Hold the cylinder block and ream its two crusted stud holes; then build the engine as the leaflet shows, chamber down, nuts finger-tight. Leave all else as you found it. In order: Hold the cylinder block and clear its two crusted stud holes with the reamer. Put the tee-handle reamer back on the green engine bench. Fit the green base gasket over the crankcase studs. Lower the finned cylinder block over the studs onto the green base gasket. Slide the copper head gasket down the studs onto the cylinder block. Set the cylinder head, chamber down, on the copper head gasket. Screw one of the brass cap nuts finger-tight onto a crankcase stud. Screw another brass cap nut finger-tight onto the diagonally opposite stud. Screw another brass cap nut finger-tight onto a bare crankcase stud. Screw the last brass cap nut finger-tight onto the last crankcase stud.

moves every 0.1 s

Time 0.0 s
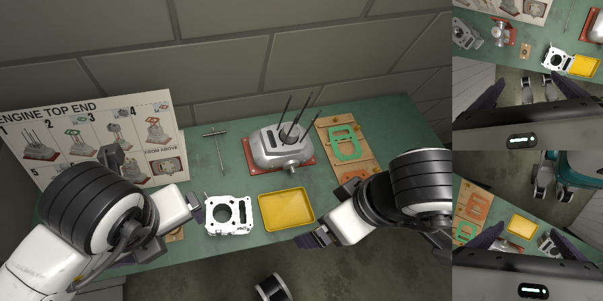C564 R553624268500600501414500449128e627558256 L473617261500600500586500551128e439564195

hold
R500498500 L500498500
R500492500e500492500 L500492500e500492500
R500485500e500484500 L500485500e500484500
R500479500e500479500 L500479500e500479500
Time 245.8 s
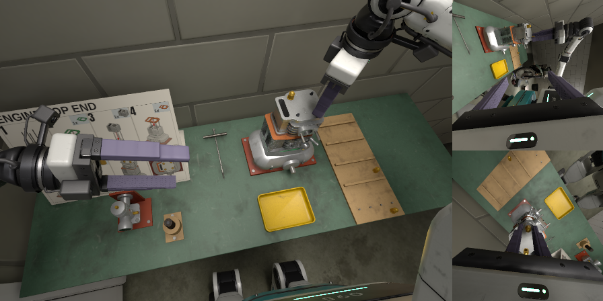C564 R558611332500600500438500421026e621562295 L482595287593534512534406506110e402582206

hold
hold
hold
R501500501500514500500
R501500501500535499500
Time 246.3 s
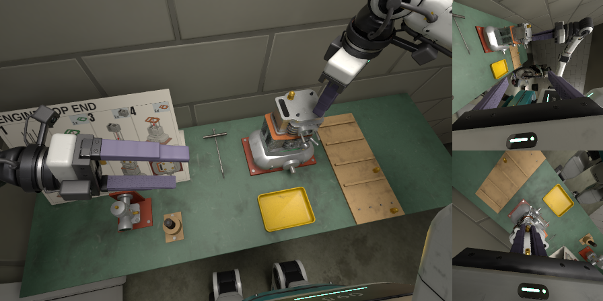C564 R558611332500600500427500432014e621561295 L482595287593534512534406506110e402582206

R501500501500549499500e499493498
R501500501500553500500
R500500501500554500500
R500500501500554499500
R500500501500554499500e499491497
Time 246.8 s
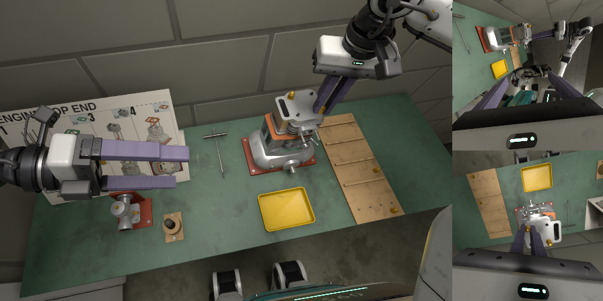C564 R558611332500600499403500523014e621559294 L482595287593534512534406506110e402582206

R500500501500554499500
R500500501501554500500
R500500501501554500500
R500500501500554500500
R499500501500554500500e499490496
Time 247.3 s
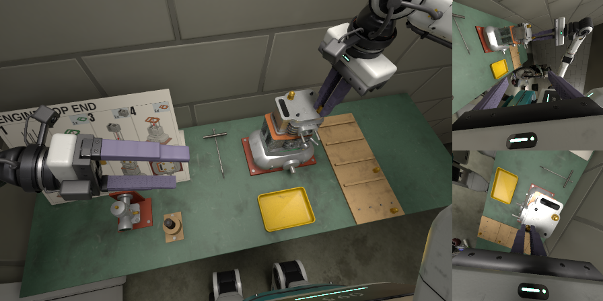C564 R558611331500600500467500594013e621555293 L482595287593534512534406506110e402582206

R499500501500553500500
R499500501500553499500
R499500502500554499500
R499500502500554500500
R499500502501554500500e498489495
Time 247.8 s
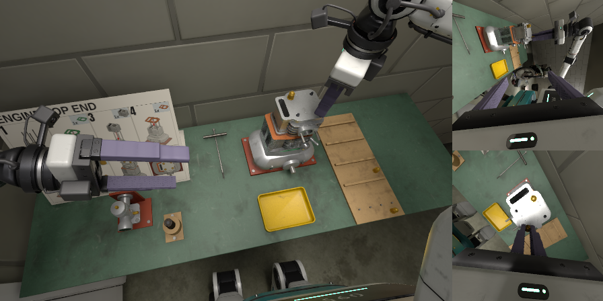C564 R558611331500600499561501579013e621551291 L482595286593534512534406506110e402582206

R499500503501554500500
R499500503501554500500
R499500503501553500500
R499500503501553500500
R500500503500554499500e495488494
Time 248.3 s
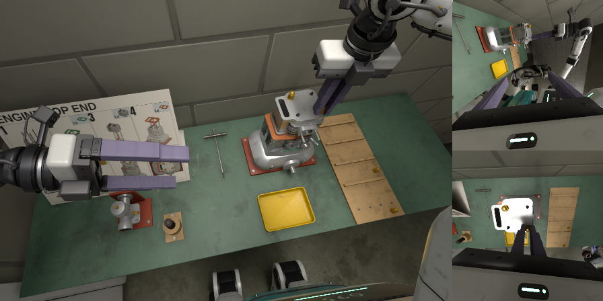C564 R558611331499600500600501492013e620546289 L482594287593534513534406506110e402582206

R500500504500554499500
R500500504501554499500
R501500503501554499500
R501500503501554499500
R501500503501554499500e493486492
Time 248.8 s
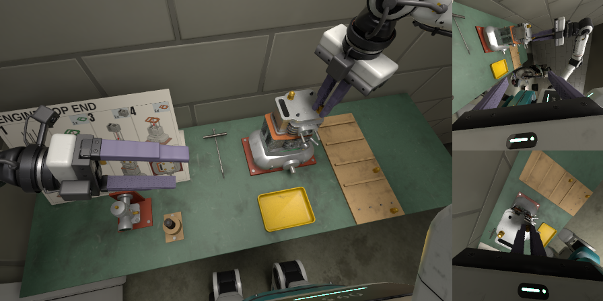C564 R557611331499600500547500412013e618541286 L482595287593534512534406506110e402582206

R502500503501554499500
R502500503500554498500
R502500502500553498500
R502500502500540499500
R502500502500519499500
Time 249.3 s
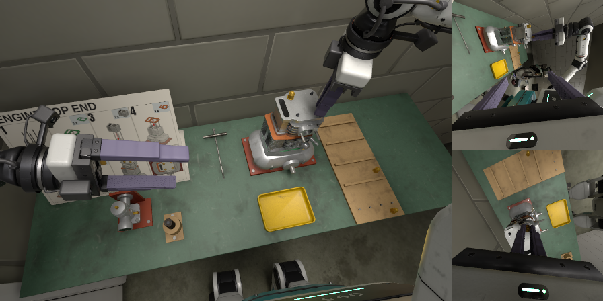C564 R557611331499600500465500406013e614535283 L482595287593534512534406506110e402582206

hold
hold
R500500500500500500500
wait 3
R500500500500500500513
hold
hold
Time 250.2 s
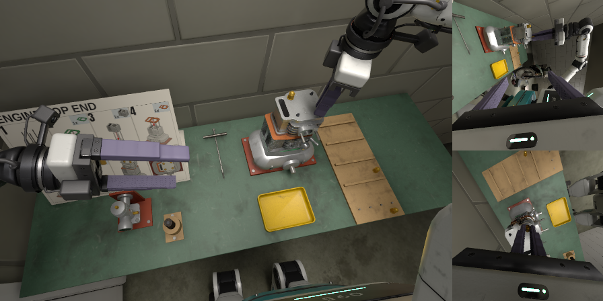C564 R557611331500600500463500407014e614534282 L482595287593534512534406506110e402582206

hold
hold
R500500500
R500500500500497500500
R501500501500480499500
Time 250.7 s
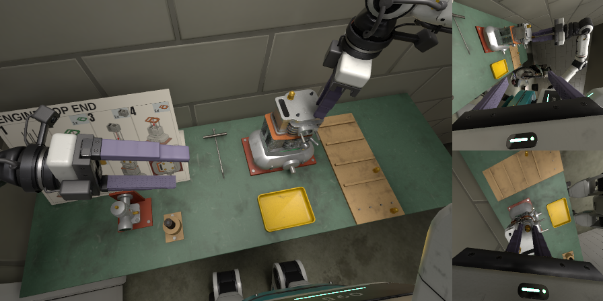C564 R557611331500600500469500405026e614534282 L482595287593534512534406506110e402582206

R502500501500459499500
R502501501500449500500
R501500500500447501500
R500500500500447500500
R500500500500447500500
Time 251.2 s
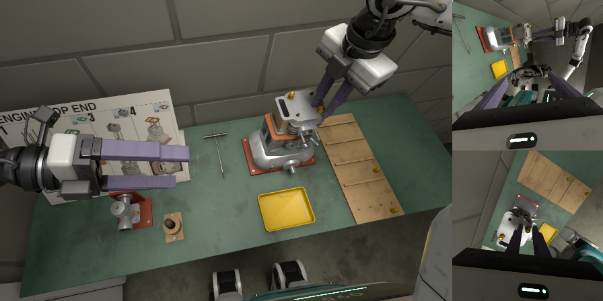C564 R558611332500600500559500419026e617540286 L482595287593534512534406506110e402582206

R499500500500447500500e504508504
R500500500500447500500
R500500500500447501500
R500501500500447501500
R500501500500447500500
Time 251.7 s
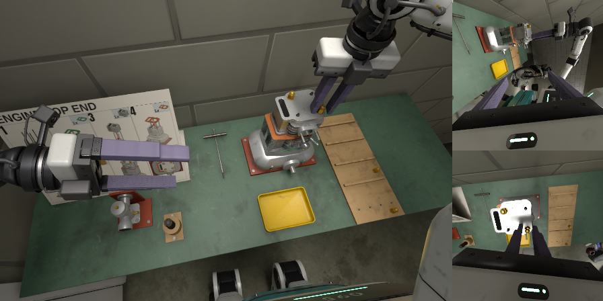C564 R558611332500600500600500506026e620546289 L482595287593534512534406506110e402582206

R500500500500447500500e502508504
R500500500500447501500
R500500500500447500500
R500500500500447500500
R499500500500447500500e500506503
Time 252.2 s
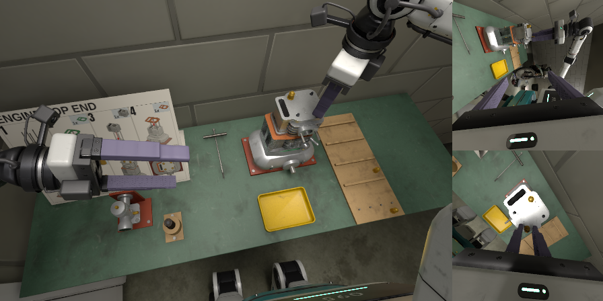C564 R558611332500600500549500587026e621551291 L482595287593534512534406506110e402582206

R500500500500447500500
R500500500500447500500
R500500500500447501500
R500500500500447501500
R500500500500447500500e499505502
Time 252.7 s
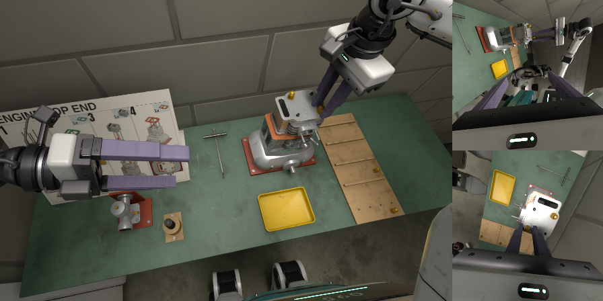C564 R558611332499600500454500589026e622555293 L482595287593534512534406506110e402582206

R500500500500447500500
R500500500500447500500
R501501500500447500500
R500500500500447500500
R500500500500447500500e499503502
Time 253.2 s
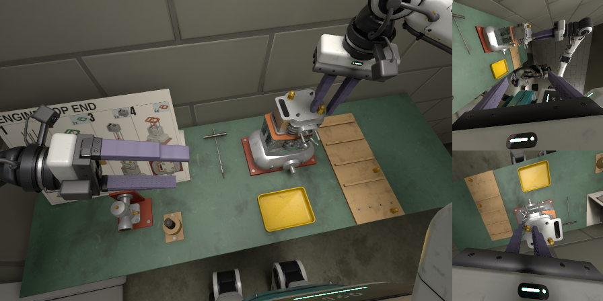C564 R558611332500600500400500509026e621559294 L482595287593534512534406506110e402583206

R500500500500447500500
R500500500500446500500
R500501500500446500500
R500500500500449500500
R500500500500467500500
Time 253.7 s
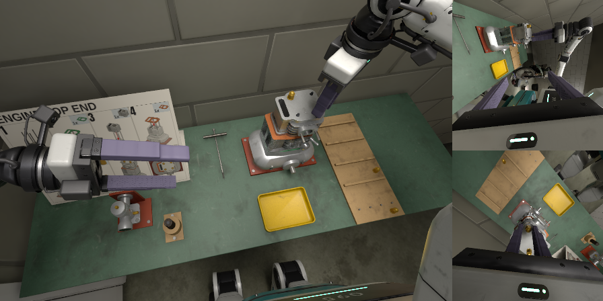C564 R558611332500600500435500424026e621562296 L482595287593534512534406506110e402582206

R500500500500488500500
R500500500
hold
R500500500500500500474
hold
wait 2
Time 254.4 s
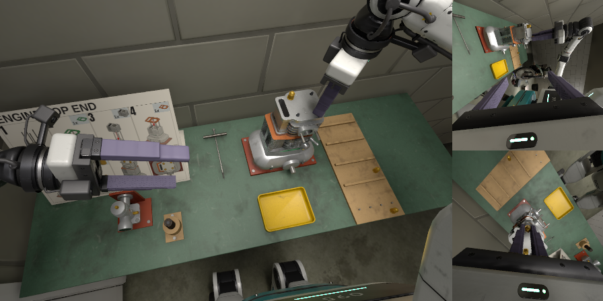C564 R558611332500600500439500421013e621563296 L482595287593534512534406506110e402582206

hold
R501500501
R501500501500503500500
R501500501500520500500e501494498
R501500501500541499500
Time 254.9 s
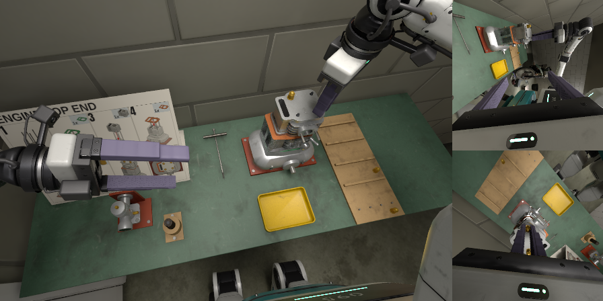C564 R558611332500600500424500435013e621562295 L482595287593534512534406506110e402582206

R501500501500552499500
R501500501500554500500
R501500501501553500500
R500500501500553499500
R500500501500553499500e500491496
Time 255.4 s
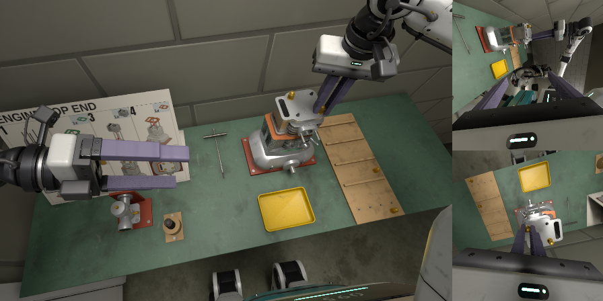C564 R558611332500600499404500529013e621559295 L482595287593534512534406506110e402582206

R500500501500553499500
R500500501501553499500
R500500501501553499500
R500500501500553499500
R500500501500554500500e499491497
